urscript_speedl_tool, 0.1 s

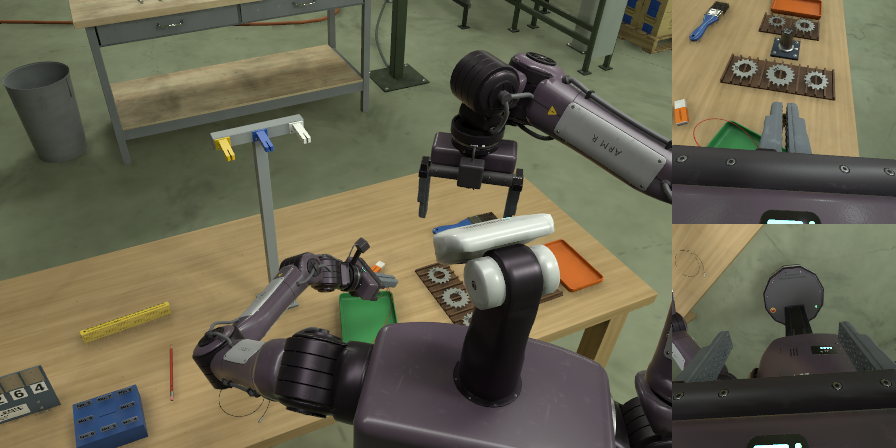R 181 559 698, 0 100 0, 97 0 -25, 110. L 120 1061 1063, 76 51 40, 47 0 -88, 3. Camera 1252, -1 64 77, 100 1 0

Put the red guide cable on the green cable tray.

speedl(in_tool([0.000, 0.000, 0.000, 0.00, 0.00, 0.00]), a=5) # right
rq_move(0) # right
speedl(in_tool([-0.121, 0.053, 0.089, 0.02, -0.59, 0.01]), a=5) # left
rq_move(254) # left
